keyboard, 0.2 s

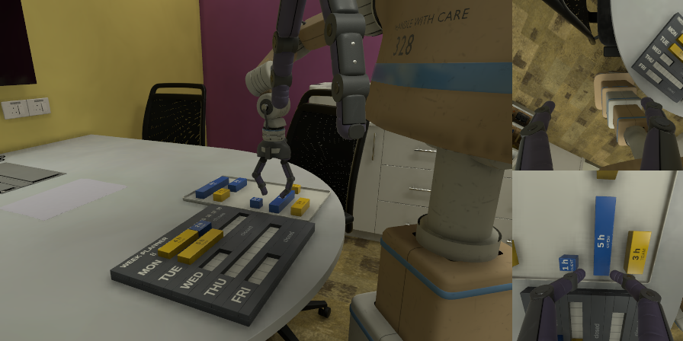R 44 339 894, 0 100 0, 90 0 -43, 37, tips 0 -27 146, 0 26 147. L 39 29 273, 0 100 0, -21 0 98, 126, tips 0 75 146, 0 -74 147. Base. Camera 399, 0 30 96, 100 1 0

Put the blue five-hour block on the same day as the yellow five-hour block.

R> d17 f1 w24 x1
